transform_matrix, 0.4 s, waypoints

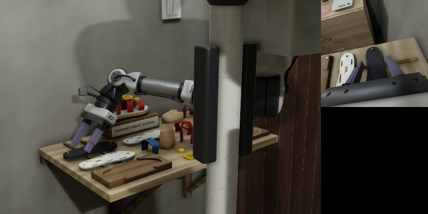R 800 180 874, -15 64 -75, 97 23 0, 63. Base. Camera -418 518 1328, 86 -43 -27, -45 -89 -3
matrix: -0.171 0.974 -0.149 0.800 0.730 0.226 0.644 0.180 0.661 0.001 -0.750 0.874; gripper: 0.063
base: 0.000 0.000 0.000

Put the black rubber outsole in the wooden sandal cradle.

matrix: -0.164 0.976 -0.143 0.800 0.732 0.218 0.646 0.180 0.661 0.001 -0.750 0.865
